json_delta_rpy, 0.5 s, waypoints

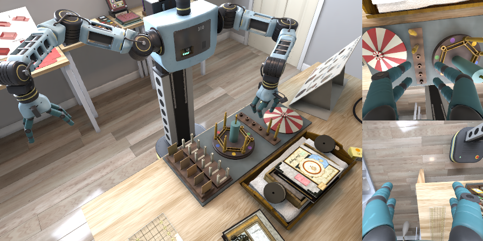R 215 -671 326, 0 0 -100, 0 100 0, 112, tips 19 -66 131, 19 66 131, -19 66 131, -19 -66 131. L 477 110 158, -1 0 -100, -6 -100 0, 44, tips 19 30 131, 19 -30 131, -19 -30 131, -19 30 131. Base. Camera 932 -556 870, -62 34 -71, 54 84 -7

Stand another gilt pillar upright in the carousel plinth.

{"right": {"position": {"x": 0.0, "y": -0.3, "z": -0.2}, "rotation": {"roll": -0.1, "pitch": 0.0, "yaw": 0.0}}, "left": {"position": {"x": 20.4, "y": 19.6, "z": -13.1}, "rotation": {"roll": 0.2, "pitch": -0.4, "yaw": 0.0}, "thumb": {"thumb_x": 0.0, "thumb_y": 0.4, "thumb_z": 0.0}, "index": {"index_x": 0.0, "index_y": -0.2, "index_z": 0.0}, "middle": {"middle_x": 0.0, "middle_y": -0.1, "middle_z": 0.0}, "ring": {"ring_x": 0.0, "ring_y": 0.1, "ring_z": 0.0}}, "base": {"forward": 0.0, "left": 0.1, "turn_left": 0.0}}
